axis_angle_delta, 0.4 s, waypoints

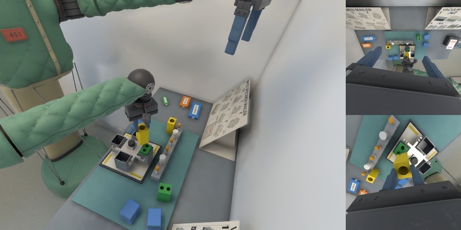R 681 69 223, 0 0 -100, -42 -91 0, 37. L 912 158 609, 0 0 -100, 0 -100 0, 110. Base. Camera 1001 -279 740, -35 64 -68, 82 56 11

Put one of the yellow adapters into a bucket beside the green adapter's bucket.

right position: -2.0 -8.3 -0.3; rotation: 0.00 0.01 1.00 32.7; gripper: 3.1
left position: -0.1 -0.1 0.0
